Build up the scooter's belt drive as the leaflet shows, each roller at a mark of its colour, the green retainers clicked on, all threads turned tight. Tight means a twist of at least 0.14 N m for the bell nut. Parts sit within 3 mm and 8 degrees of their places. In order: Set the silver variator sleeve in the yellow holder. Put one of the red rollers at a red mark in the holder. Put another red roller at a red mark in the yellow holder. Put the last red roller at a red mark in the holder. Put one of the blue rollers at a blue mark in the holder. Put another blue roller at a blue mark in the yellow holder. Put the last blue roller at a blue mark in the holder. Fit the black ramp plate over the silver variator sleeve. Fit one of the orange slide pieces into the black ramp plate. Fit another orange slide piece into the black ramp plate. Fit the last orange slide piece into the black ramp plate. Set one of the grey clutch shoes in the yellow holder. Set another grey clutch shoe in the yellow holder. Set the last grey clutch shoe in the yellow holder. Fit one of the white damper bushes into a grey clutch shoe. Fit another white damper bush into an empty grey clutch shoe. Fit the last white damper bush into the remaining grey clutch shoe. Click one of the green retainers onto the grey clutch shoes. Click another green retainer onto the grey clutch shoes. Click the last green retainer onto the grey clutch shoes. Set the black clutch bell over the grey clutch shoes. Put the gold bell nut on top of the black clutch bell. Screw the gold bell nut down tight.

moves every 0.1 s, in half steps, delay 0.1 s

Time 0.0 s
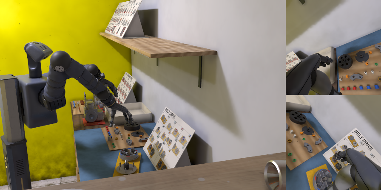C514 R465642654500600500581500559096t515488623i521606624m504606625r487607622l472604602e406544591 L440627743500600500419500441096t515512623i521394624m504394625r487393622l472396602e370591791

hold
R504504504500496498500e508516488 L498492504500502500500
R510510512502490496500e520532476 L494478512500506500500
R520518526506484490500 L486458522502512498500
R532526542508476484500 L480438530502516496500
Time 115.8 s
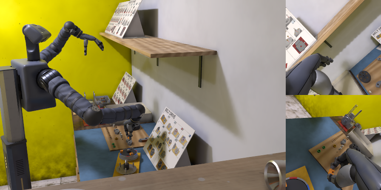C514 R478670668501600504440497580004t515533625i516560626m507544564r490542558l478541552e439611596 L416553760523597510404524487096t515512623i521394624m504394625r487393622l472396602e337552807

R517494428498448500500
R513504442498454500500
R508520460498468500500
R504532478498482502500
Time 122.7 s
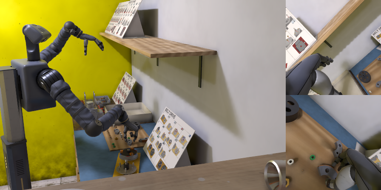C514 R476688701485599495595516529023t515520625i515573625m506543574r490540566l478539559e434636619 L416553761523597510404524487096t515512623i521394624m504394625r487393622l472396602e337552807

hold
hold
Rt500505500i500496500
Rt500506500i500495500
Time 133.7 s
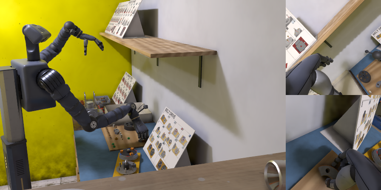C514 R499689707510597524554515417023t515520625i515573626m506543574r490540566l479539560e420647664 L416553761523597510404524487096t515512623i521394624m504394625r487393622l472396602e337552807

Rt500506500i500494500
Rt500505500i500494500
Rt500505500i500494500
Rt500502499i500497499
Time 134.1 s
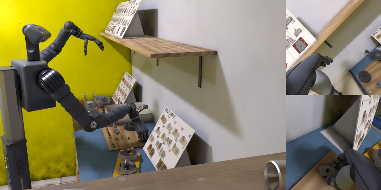C514 R499689707510597524554515417013t515527625i515567626m506543574r490540566l479539560e420647664 L416553761523597510404524487096t515512623i521394624m504394625r487393622l472396602e337552807

Rt500507498i501493498m500500499r500500499l500500499
Rt501511497i502489497m500500497r500500497l500500497
R500500500t501513497i502489497l501500497
Rt501513497i501488497m500500497r500500497
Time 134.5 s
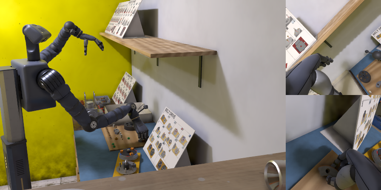C514 R499689707510597524554515417012t515527624i516565626m506543572r490540563l479539557e420647664 L416553761523597510404524487096t515512623i521394624m504394625r487393622l472396602e337552807

Rm500500497r500500497l501501497
Rm500500497
Rm500500497r500500497l500500498
R500488500m500500497r500501497l500500498
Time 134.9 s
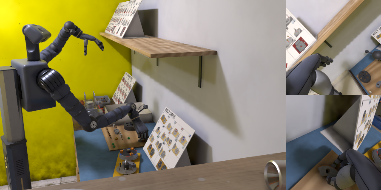C514 R499689707510597524554515417012t515527625i515565626m506544568r490540560l479540554e420647664 L416553761523597510404524487096t515512623i521394624m504394625r487393622l472396602e337552807

R498470498
R492444490504500496500m500500497r500501498l500501498
R480424476508498492500
R466424454510494486500
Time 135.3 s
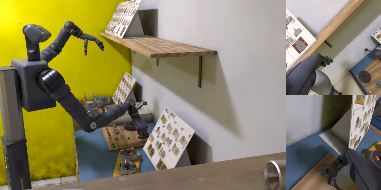C514 R497678705512596527555516418012t515528625i515565626m506544565r490541558l479540552e419648661 L416553761523597510404524487096t515512623i521394624m504394625r487393622l472396602e337552807

R453442428514492480500m500501498r499501499l500501499e459538402
R449464408516492480500e447536380
R453482398516494484500e437528383
R465492394510496490500r500501499l500501499e439516393
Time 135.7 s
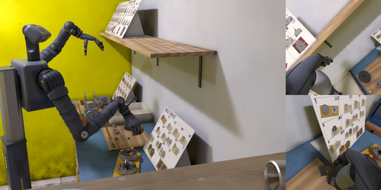C514 R488669687523590538561517423012t515528625i515565626m507545563r490542557l478541551e407656638 L416553760523597510404524487096t515512623i521394624m504394625r487393622l472396602e337552807

R477494394504496494500e451504404
R487496394500498500500e463494416
R495498392498500504500e473488424
R503498390494500508500e483482432
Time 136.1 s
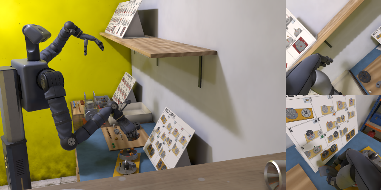C514 R485668663524589539563517424012t515528624i515565626m507545563r490542556l478542551e399655618 L416553761523597510404524487096t515512623i521394624m504394625r487393622l472396602e337552807

R505498390492502510500e489480438
R507498390490502510500e493478442 L500500500
R507498392490502512500e495476446
R503498392490502512500e496474448
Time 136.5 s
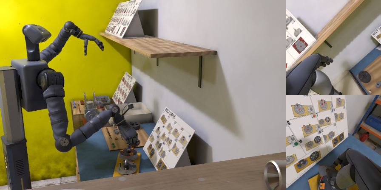C514 R486668639517593534561517423012t515528624i515565626m507545563r490542556l478542551e397650605 L416553761523597510404524487096t515512623i521394624m504394625r487393622l472396602e337552807

R499496392488502510500e490474450
R493496392490500510500e484474452
R487498394492498508500e476474454
R483508402492498506500e466480460
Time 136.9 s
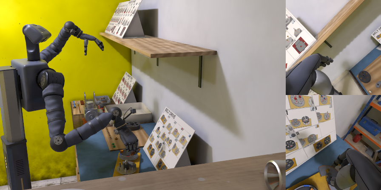C514 R485668615510596527560516422012t515528624i515565626m507545563r490542556l478542551e393645594 L416553761523597510404524487096t515512623i521394624m504394625r487393622l472396602e337552807

R481522418492498504500e462486472
R483532444e466494486
R490536472e474500496
R496530490
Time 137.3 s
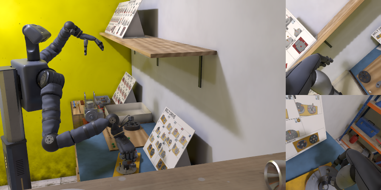C514 R482675602508597524561515422012t515528624i515565626m507545563r490542556l478542551e386643591 L416553760523597510404524487096t515512623i521394624m504394625r487393622l472396602e337552807

R500518498
R500510500
R498506502
R498504502
